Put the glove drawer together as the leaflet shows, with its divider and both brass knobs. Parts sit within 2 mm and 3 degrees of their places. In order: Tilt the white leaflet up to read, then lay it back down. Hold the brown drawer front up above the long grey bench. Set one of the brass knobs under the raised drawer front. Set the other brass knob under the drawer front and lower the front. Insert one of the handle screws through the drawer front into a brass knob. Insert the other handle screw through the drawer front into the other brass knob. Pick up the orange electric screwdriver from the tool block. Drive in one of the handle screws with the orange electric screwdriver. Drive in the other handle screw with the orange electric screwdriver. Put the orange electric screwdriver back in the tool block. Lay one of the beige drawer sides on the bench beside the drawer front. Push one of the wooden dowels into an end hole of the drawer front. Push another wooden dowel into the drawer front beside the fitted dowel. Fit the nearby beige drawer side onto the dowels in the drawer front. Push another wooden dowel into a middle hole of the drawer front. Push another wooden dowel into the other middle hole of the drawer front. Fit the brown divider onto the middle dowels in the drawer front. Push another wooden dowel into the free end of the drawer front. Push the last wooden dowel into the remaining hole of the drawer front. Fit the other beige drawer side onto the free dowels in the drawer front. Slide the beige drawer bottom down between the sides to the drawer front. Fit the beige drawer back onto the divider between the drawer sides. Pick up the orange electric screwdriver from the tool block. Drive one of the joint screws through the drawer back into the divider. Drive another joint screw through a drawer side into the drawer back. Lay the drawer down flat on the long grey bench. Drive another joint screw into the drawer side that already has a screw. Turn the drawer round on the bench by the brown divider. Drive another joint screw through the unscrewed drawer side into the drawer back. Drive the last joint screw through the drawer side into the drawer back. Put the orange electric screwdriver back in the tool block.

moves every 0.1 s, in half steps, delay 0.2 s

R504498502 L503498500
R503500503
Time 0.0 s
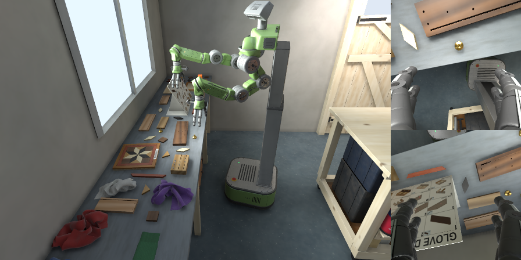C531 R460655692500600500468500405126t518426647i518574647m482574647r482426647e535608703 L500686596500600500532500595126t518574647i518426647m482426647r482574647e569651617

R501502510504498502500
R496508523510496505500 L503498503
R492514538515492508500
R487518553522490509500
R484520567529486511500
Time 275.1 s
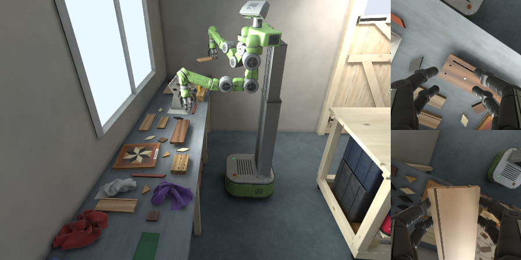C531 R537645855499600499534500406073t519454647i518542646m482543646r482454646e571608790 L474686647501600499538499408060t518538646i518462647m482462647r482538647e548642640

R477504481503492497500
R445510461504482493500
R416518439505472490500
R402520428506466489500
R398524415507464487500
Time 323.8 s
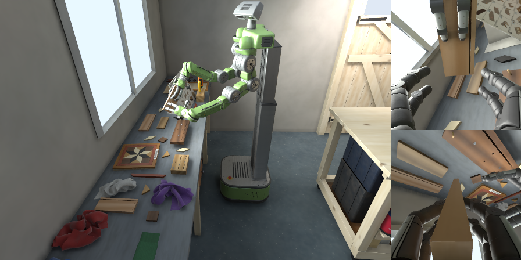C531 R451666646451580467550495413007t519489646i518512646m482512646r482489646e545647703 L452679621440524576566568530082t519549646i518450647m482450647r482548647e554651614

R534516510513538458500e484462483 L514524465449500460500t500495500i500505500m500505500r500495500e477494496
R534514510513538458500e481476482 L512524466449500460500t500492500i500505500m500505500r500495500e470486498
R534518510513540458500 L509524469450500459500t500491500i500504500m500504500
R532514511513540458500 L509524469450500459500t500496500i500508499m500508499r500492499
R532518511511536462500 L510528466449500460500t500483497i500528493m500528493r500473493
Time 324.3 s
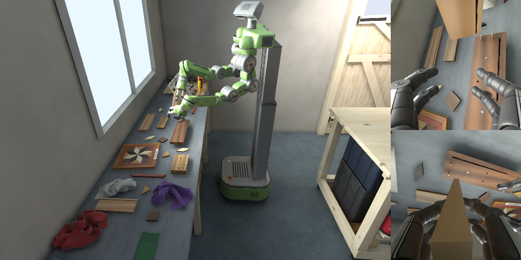C531 R461671649475596489515493401007t519489646i518512646m482512646r482489646e539636696 L456688611458573554588548503061t518540646i518463647m482463647r482536647e551650614

R528524509509530469500 L512534466449502460500t500499500i500502500m500502500r500498500
R520532506505518482500 L514540468452500463500t500501501i500493502m500493502r500508502
R510536505502508493500 L514544471456500467500i500486503r500514503
R506526503500502497500 L512540478464500473500
L510530485474500481500m500498500
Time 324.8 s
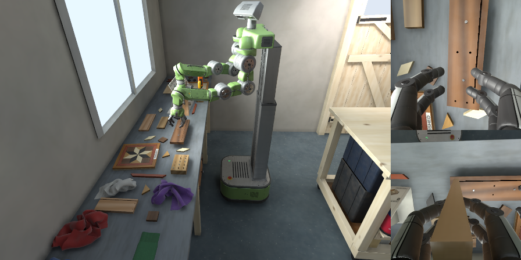C531 R467679650500600500489500401007t519489646i518512646m482512646r482489646e533626691 L459698601489598516599513490047t518533647i518470646m482470646r482530646e540644615

L507516490485500490500
hold
hold
Rt500533479r500544466
hold
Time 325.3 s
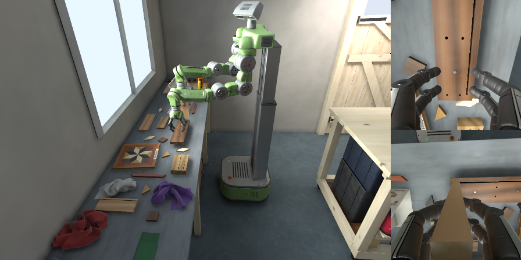C531 R467681650500600500489500401007t519489646i518512646m482512646r482489646e532627691 L461703597501600500599499489052t518534647i518466647m482466647r482533647e535644617

hold
hold
R503496503
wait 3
R504502504501500501500t500532480m500456465r500544467e499518499 L501518501e496498498
R506506503501498501500 L501536501499500501500
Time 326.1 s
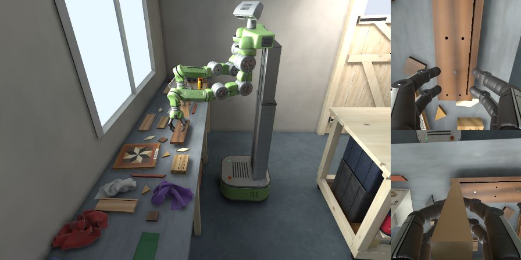C531 R467681650500600500489500401007t519489646i518512646m482512646r482489646e532627691 L461703597501600500599499489052t518534647i518466647m482466647r482533647e535644617

R506506503501498501500 L501542501
L500534500
L501524499
L503516500
L504508502
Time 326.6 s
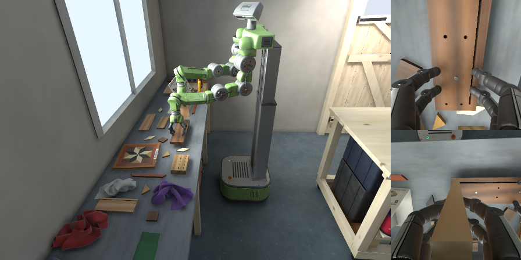C531 R468682651499600501490501401007t519489646i518512646m482512646r482489646e533630691 L460712597500600500599500488052t518534647i518466647m482466647r482533647e535647617

hold
hold
hold
R500502500 L503504503
R500508500499500501500 L503506503m500499500
R501510501 L503508503
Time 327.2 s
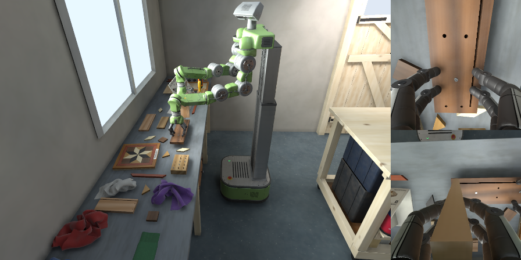C531 R468682651499600501489501401007t519489646i518512646m482512646r482489646e533630691 L460713597500600500599500488052t519534647i518466647m482466647r482533647e535647617

R503512503 L504510502t500499499
R501516501 L504512502
R501520501 L504514502
R501522501m500455464 L503514503t500499500
R501526501 L503516503i500500501r500501500
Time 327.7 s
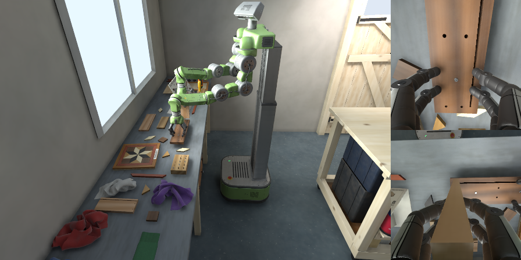C531 R467684651498600500489500401007t519489646i518512646m482512646r482489646e533631691 L460713597499600500599501489052t518535646i518466646m482466646r482533647e535648616

R501528501t500533479i500453463m500455463r500545466 Lt500498501
R501530501t499534477i500453464m500456466r500546464
R500530503
hold
Rt500535476i500453463m500455465r500546463
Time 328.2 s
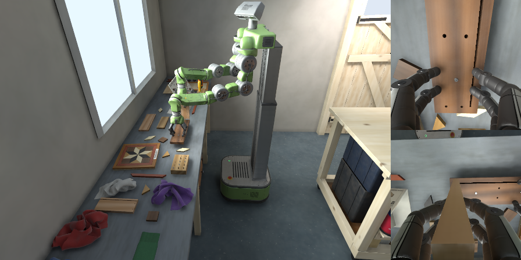C531 R468685650498600501490500401007t519489646i518512646m482512645r482489646e533632691 L460713597499600500599501489052t518534647i518466646m482466646r482534647e535648616

hold
R501528501i500452462m500455464r500547462 Lm500498501
R501532501 L503520503
R503536503 Li500500501
L503522503500500497500
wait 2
R500524503 L500516503
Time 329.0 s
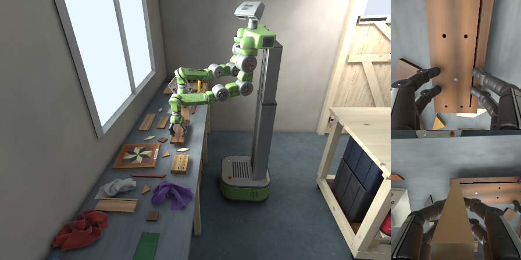C531 R468685651497600500489500401007t519490646i518512646m482512645r482489646e533632691 L460713597498600500599502489052t519534647i518466646m482466646r482534647e535648616

R500512503 L500512503
R500502503 L503510503
R500494503 L503510503i500500501
R496492504 Lt499498500
R491492503
R493496501
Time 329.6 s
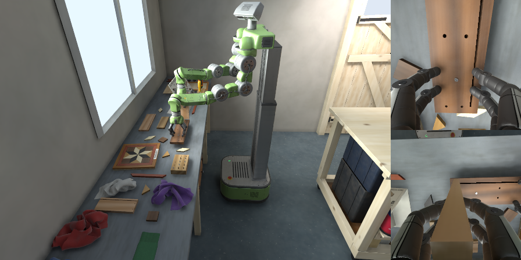C531 R467685651499600501490501401007t519490646i518512646m482512646r482489646e533632691 L460713597500600500599500489052t519535647i518467647m482466647r482534647e535647616

Lt500497499
Li500499500
hold
Lt500499500
R501498501m500455465r500546463
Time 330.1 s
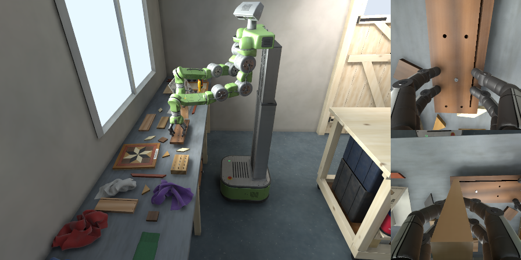C531 R466684651499600501489501401007t519490646i518512646m482512646r482489646e531631691 L460713597499600500599501489050t518533646i518466647m482465647r482534646e535647616

Lm500500501
Lt500500501m500500501
Lm500501500
Lt501501501
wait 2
R499500501
R497502500501500499500 Lt500502500
R499502501
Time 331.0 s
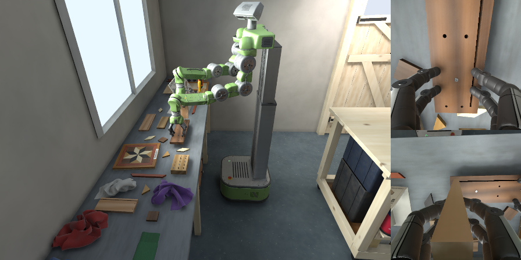C531 R466684651499600501489501401007t519490646i518512646m482512646r482489646e531630691 L460713597500600500599500489051t519533647i518466647m482466647r482534647e535647616

R501502501
R501502501 Lt500502501i500499500
R501504501
R501504501
R501506501
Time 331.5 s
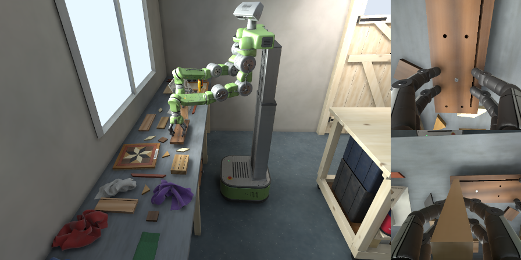C531 R465685651500600501489501401007t519490646i518512646m482512646r482489646e531630691 L460713597499600500599501489051t519533646i518466647m482466647r482534647e535647616

Li500499500m500501499
hold
Lt500503500
hold
R501502501 Lm500499501
R501508501497498500500 L506508503
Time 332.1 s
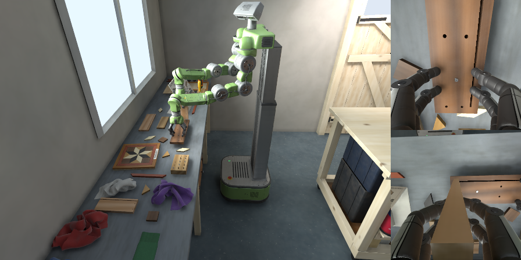C531 R465686651500600502490502401007t519490646i518512646m482512646r482489646e530630690 L460713597500600500599500489051t519533646i518466646m482467646r482534647e535647616

R501514501 L506506503t500503501
R501516501
R503518500499500501500 L504508502t499503501i500499501
R503522500 L504510502
R503524500 L504512502
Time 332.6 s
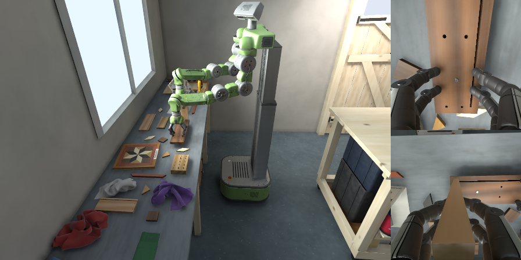C531 R465687651500600501490501400007t519490646i518512646m482512646r482489646e530631691 L460713597500600500599500489052t519534646i518466646m482466646r482534647e535647616

R501528501 Lt500503501
R500532500 L504514502
R500534500 L503516503
R501536501 L501518501
R501540501m500455464r500547462 Lt500502500
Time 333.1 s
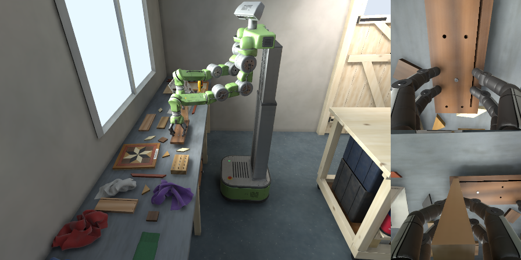C531 R465688651499600501491500400007t519489646i518512646m482512646r482489646e530632691 L460713597499600500599501489053t518534647i518466647m482466647r482534647e535648616

R500544500
Lm500498500
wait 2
R503526500t500520490i500471485m500473486r500528485 L501514501t500495500i500505500m500505500r500494500
R503514500t500501500i500499500m500499500r500501500 L501510501t500489500i500511500m500511500r500489500
R503504500t500499500i500501500m500501500r500499500 L503506503t500488500i500512500m500512500r500488500
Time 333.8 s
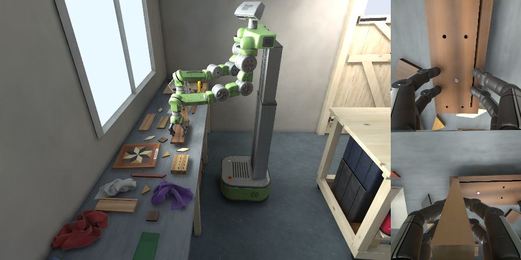C531 R465690651499600500491500400007t519489646i518512646m482512645r482489646e530633691 L460713597499600500599501489053t518535647i518466646m482466646r482534647e534648616

R503492500t500499500i500501500m500501500r500499500 L503502503t500488500i500512500m500512500r500500499
R504474502t500499499i500501499m500501499r500499499 L503492503t500501500i500512500m500510500r500502499
R504452502t500498499i500501499m500502499r500499499 L503478503t500494498i500507498m500506498r500489497
R504432502t500491499i500508499m500508500r500492499 L504456502499500501500t500492497i500506497m500507497r500485497
R506418503t500487500i500510500m500510501r500487500 L507442493497504503500t500491497i500505497m500506497r500485497
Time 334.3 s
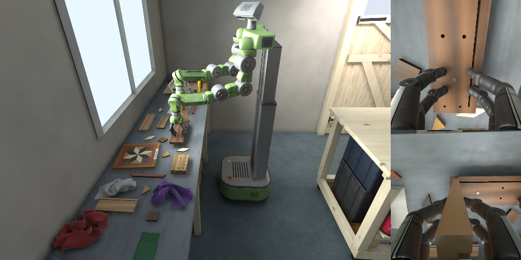C531 R465688651500600501490501400013t519486647i518515647m482514646r482486647e531632691 L460713596500600500599500489030t518524647i518479647m482480646r482530647e535647616

R506416503t500491501r500490501 L510440464493514504500t500501501i500499502m500498502r500502502
R504424502t500497501r500495501 L514450430487524504500t500500503i500499503m500498503r500501503
R501442501 L516462400484534507500t500499502i500500502r500500502
R501454501 L518472382480542511500t500496500r500496500
R503456503r500501500 L518488373477544511500t500486494i500521491m500520491r500479491
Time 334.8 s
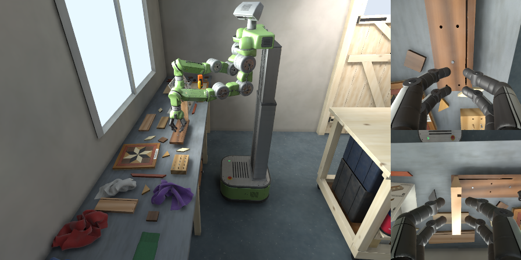C531 R465668651499600500490500400034t519474647i518524646m482524646r482474647e530620691 L461700589497600495598502480021t518520646i518483646m482484646r482520646e537643615

R503452503 L517502372477544511500t500499500i500501500m500501500r500498500
R504454504 L514516372478544509500i500496502m500496502
R503458503 L510528373480542511500i500490504
R501472501 L507538381481538509500m500495501
L505542394484532509500
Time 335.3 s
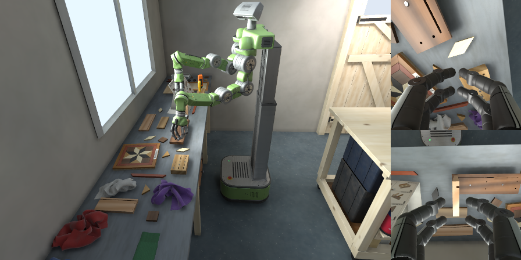C531 R465656651500600500490500400034t519475647i518525646m482524646r482475647e530611690 L465698556484597482583503444009t518514646i518489645m482489645r482512645e540649606

L504536419487526507500
L503528445491518505500
L502514473494510503500
L502504493
hold
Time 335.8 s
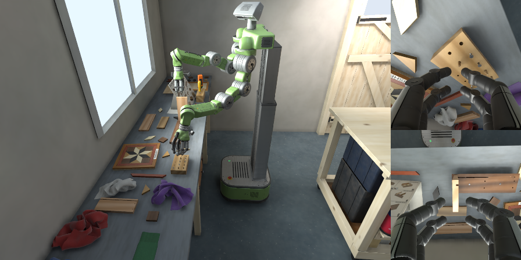C531 R465653651500600500490500400034t519475647i518525646m482524646r482475647e529608690 L465708531473594477565500424015t518516647i518484647m482484647r482516647e541654596

hold
hold
hold
R504498502
L501498501
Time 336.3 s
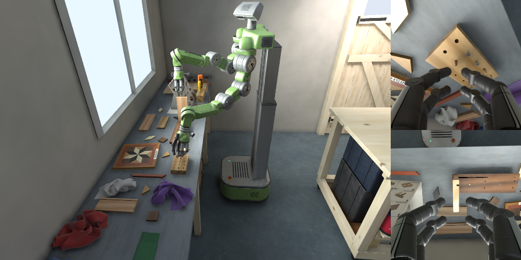C531 R465653651500600500490500400034t519475647i518525646m482524646r482475647e529608690 L465709530472593476564499423015t518516647i518484647m482484647r482516647e541654596

R506500503
L501498501
hold
hold
L501510501500500503500e499494499
L500522500
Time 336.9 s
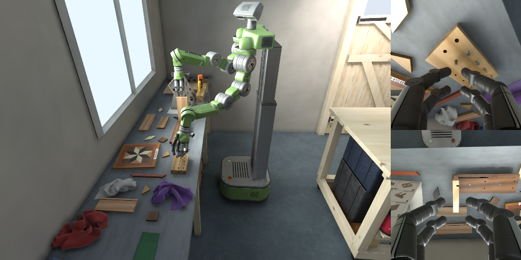C531 R465653651500600500490500400034t519475647i518525646m482524646r482475647e530608690 L465709530472593476564499423015t518516647i518484647m482484647r482516647e540654596

L501528501
L503524503
L503512503
hold
hold
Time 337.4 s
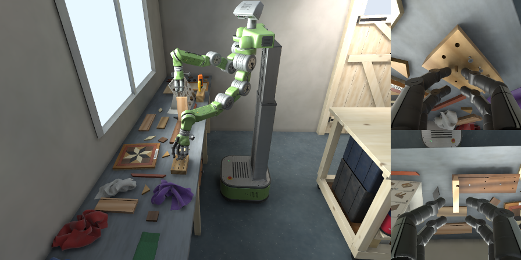C531 R465653651500600500490500400034t519475647i518525646m482524646r482475647e530608690 L464714530471593476564500423015t518516647i518484647m482484647r482516647e541654596

hold
hold
Lt500496500i500504500m500504500r500496500
Lt500495500i500505500m500505500r500495500
Lt500495500i500505500m500505500r500495500
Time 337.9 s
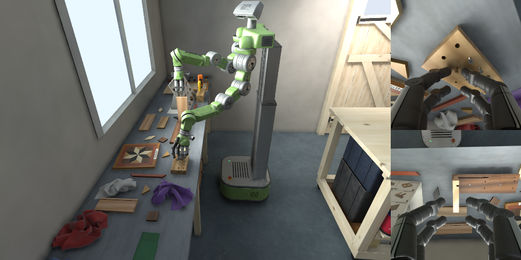C531 R465653651500600500490500400034t519475647i518525646m482524646r482475647e530608690 L464714530471593476564500423015t518516647i518484647m482484647r482516647e541654596

Lt500495500i500505500m500505500r500495500
Lt500495500i500505500m500505500r500495500
Lt500495500i500505500m500505500r500495500
Lt500500499i500500499m500505500r500495500
Lt500496498i500506497m500504498r500496498
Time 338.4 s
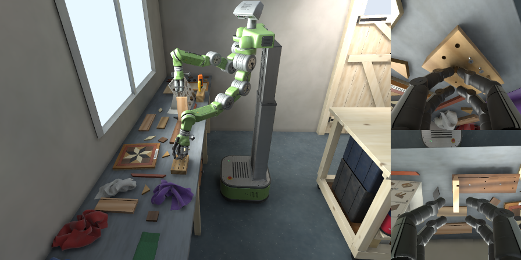C531 R465653651500600500490500400034t519475647i518525646m482524646r482475647e530608690 L464714530471593476564500423003t518509647i518490647m482491647r482508647e541654596

L501500501t500494497i500509496m500506496r500494496
hold
L501496501
R503498503 L501490501
L501480501i500507498m500504499r500496499
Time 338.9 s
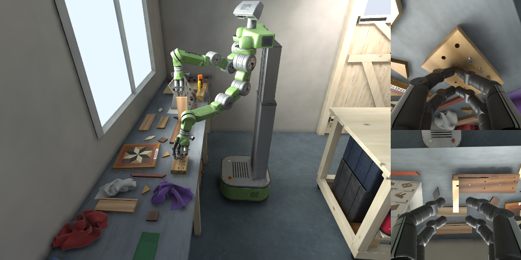C531 R465653651500600500490500400034t519475647i518525646m482524646r482475647e530608690 L465714530471593476564500423002t518508647i518491646m482494645r482506645e541654596

L503470503t500496498i500506498m500503499r500497499
L503464503
L501462501
L501462501501502501500
L501462504
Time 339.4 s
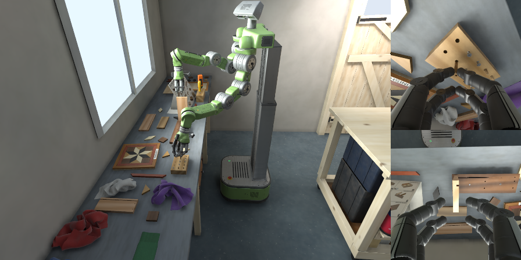C531 R465653651500600500490500400034t519475647i518525646m482524646r482475647e530608690 L464709530471593476564500423002t518508646i518490647m482493646r482506646e541653596

L501464513500506500500
L500470535501518499500
L498474559503532497500
L496472583503544497500
L494472599503554497500
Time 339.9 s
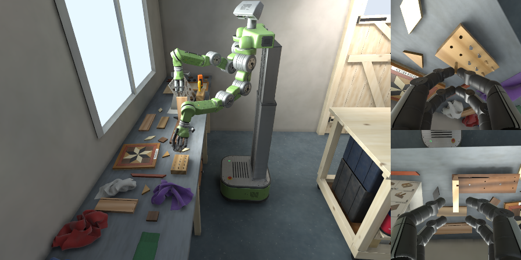C531 R465653651500600500490500400034t519475647i518525646m482524646r482475647e530608690 L464700534469593480556501417002t518508646i518490647m482493646r482506646e541651597

L492478609503558497500
L494484613504560499500t500495498i500507497m500504498r500496498
L495490614504562499500i500508497m500505498r500495498
L495494612504562499500t500494498i500509497m500506498r500494498
L496496613504562499500
